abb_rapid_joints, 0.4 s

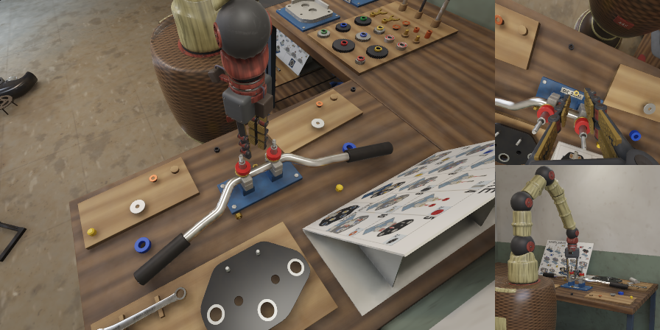R joints 7 0 39 111 0 32 -34, 446 -47 945, -1 0 -100, -46 89 1, 30. Torso joints 252. Camera 807 -197 1422, -54 20 -82, 43 90 -7
MoveAbsJ [6.7,-0.5,38.6,110.7,0.3,31.7,-34.2], vmax, fine, tool0;
g_MoveTo 30.1;
Set_torso [251.6];

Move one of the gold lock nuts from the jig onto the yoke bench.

MoveAbsJ [6.7,3.1,42.0,109.7,0.2,25.1,-34.2], vmax, fine, tool0;
